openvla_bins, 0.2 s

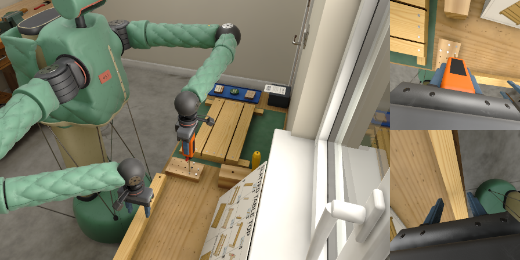R -200 291 1105, 0 77 64, -96 -17 21, 57. L -25 68 1212, 2 77 64, -32 61 -73, 42. Base. Camera 1009, 0 -77 -64

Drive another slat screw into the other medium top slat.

128 128 128 128 128 128 131 128 123 123 128 128 128 74 128 128 128
